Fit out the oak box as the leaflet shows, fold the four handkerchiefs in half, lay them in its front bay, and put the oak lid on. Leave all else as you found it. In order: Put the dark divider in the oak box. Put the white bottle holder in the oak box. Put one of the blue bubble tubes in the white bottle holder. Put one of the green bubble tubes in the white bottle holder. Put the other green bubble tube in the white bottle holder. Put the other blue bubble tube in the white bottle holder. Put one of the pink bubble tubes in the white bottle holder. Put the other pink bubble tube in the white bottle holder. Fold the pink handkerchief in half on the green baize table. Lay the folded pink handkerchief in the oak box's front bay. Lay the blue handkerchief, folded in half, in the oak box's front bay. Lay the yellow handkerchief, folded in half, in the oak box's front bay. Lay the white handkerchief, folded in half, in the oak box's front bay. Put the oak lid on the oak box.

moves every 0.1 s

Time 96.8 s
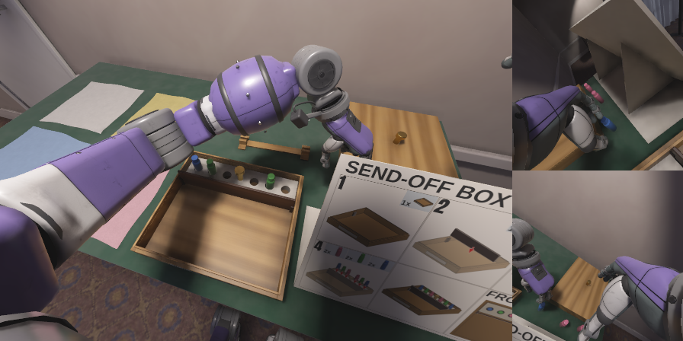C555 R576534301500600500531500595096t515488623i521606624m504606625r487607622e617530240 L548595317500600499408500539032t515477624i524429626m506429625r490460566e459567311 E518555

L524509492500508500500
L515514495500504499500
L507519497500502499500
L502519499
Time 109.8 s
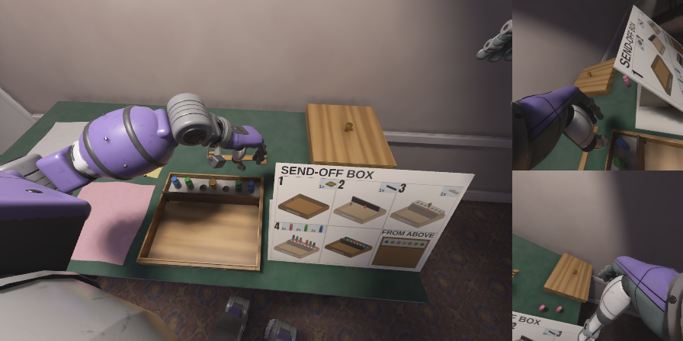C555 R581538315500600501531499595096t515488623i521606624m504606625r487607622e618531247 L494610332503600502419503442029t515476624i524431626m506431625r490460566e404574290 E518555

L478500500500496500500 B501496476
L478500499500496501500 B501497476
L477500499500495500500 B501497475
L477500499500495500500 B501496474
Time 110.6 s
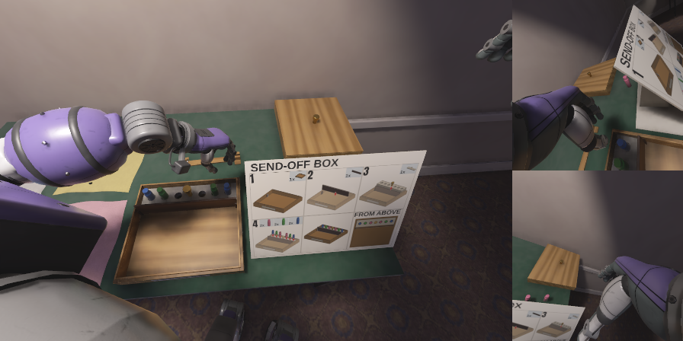C555 R581538315500600501531499595096t515488623i521606624m504606625r487607622e618531246 L476610331502600503427504431029t515476624i524431626m506431625r490460566e389560281 E518555

L478500496500495500500 B500496475
L478500495500495500500 B501497475
L478500496500495501500 B501497475
L479500496500495500500 B501496476
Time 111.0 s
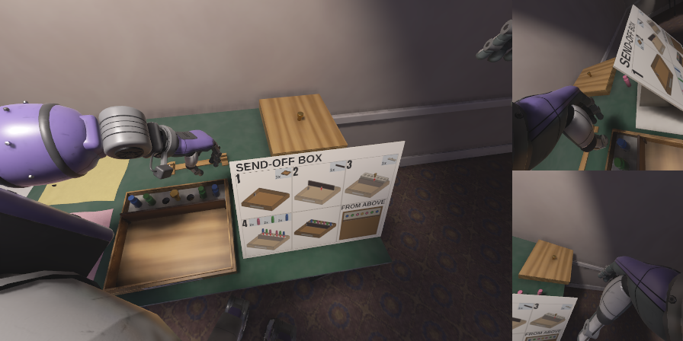C555 R581538315500600501531499595096t515488623i521606624m504606625r487607622e618531247 L466610329502600503433503426029t515476624i524431626m506431625r490460566e383547276 E518555

L480500495500495500500 B501496477
L481500494500496500500 B501497478
L481500495500496500500 B501497478
L481500495499496500500 B501497478
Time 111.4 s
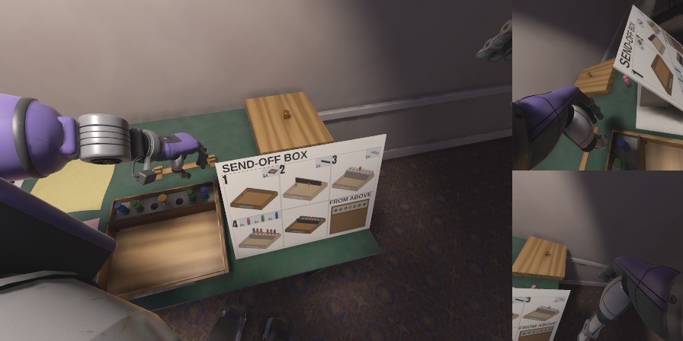C555 R581538315500600501531499595096t515488623i521606624m504606625r487607622e618531247 L458610327502600503438504421029t515476624i524431626m506431625r490460566e381531275 E518555

L482500494499496500500 B500497479
L483500494500496500500 B500497480
L484500494500496500500 B501497481
L485500495500496500500 B501497482
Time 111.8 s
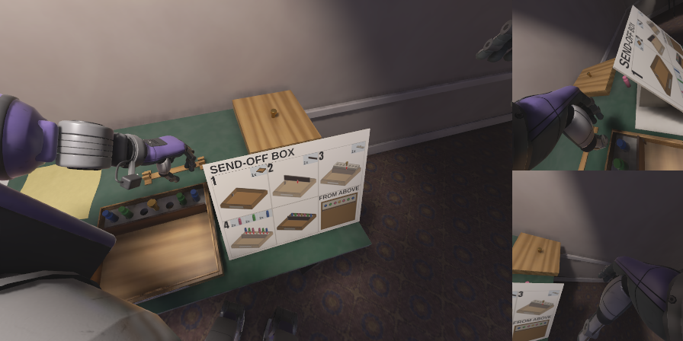C555 R581538315500600501531499595096t515488623i521606624m504606625r487607622e618531247 L451610324502600503443503418029t515476624i524431626m506431625r490460566e381520275 E518555

L486500495500497500500 B501497483
L487500495500497500500 B500498485
L488500495500497500500 B500498486
L489500495500497500500 B500498487
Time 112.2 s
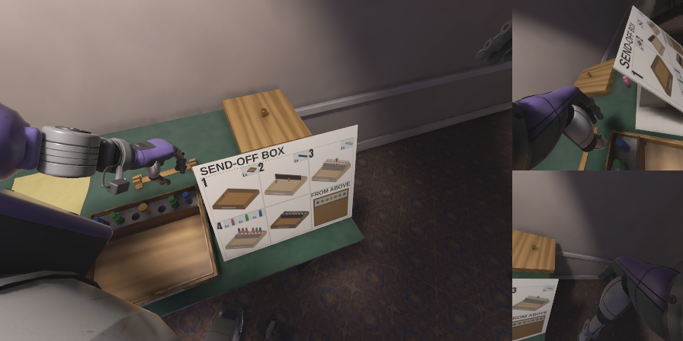C555 R581538315500600501531499595096t515488623i521606624m504606625r487607622e618531247 L445610322502600503447504415029t515476624i524431626m506431625r490460566e381515272 E518555

L490500496 B501498488
L492500497500498501500 B501499489
L492500497 B500499491
L493500497500498500500 B500499492
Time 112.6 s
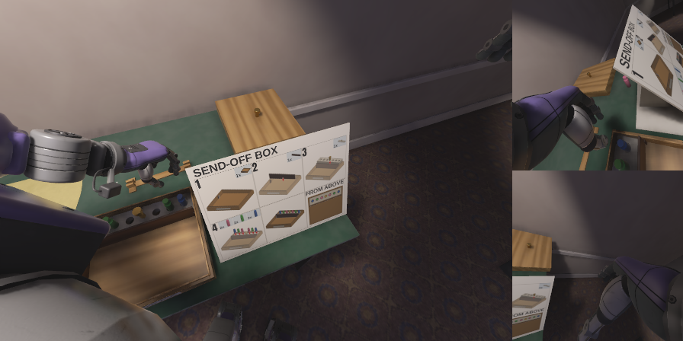C555 R581538315500600501531499595096t515488623i521606624m504606625r487607622e618531246 L442610321501600503449503414029t515476624i524431626m506431625r490460566e381512270 E518555

L495500497 B500499494
L496500498 B500499495
B500499496
L498500499
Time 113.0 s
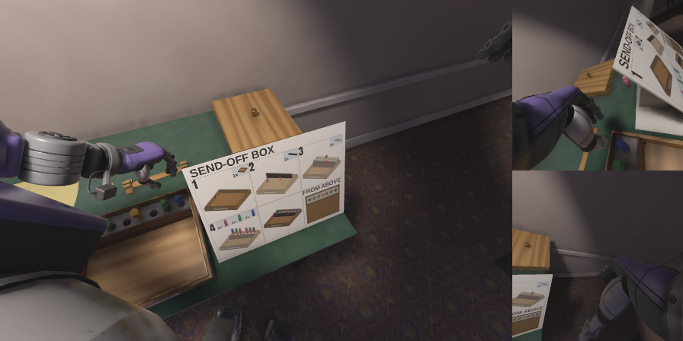C555 R581538315500600501531499595096t515488623i521606624m504606625r487607622e618531246 L440610320501600503450503414029t515476624i524431626m506431625r490460566e381511269 E518555

L499500500500499500500
hold
hold
hold
hold
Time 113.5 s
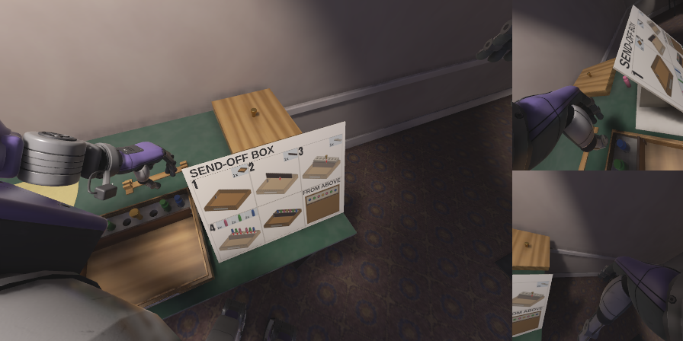C555 R581538315500600501531499595096t515488623i521606624m504606625r487607622e618531246 L440610320501600503450503413029t515476624i524431626m506431625r490460566e381511269 E518555

Le497505495
Le495509492
Le495510491
Le496509492
